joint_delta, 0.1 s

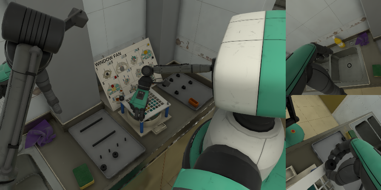R joints 32 57 -46 88 101 -73 -85, 405 -258 916, 1 1 -100, -13 99 1, 20, tips 15 30 124, 24 66 125, 6 64 125, -10 43 56, -22 42 51. L joints 95 44 -46 110 73 -115 53, 424 173 1387, 0 0 -100, -100 0 0, 96, tips 15 12 123, 21 -106 124, 4 -106 125, -13 -107 122, -28 -104 102. Torso joints 394. Base. Camera 59 356 1719, 35 -64 -69, -87 -49 1

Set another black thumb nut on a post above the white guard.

R499497499495498502497485t501512496i498492498m501495498r500500500l501500500 B500500500
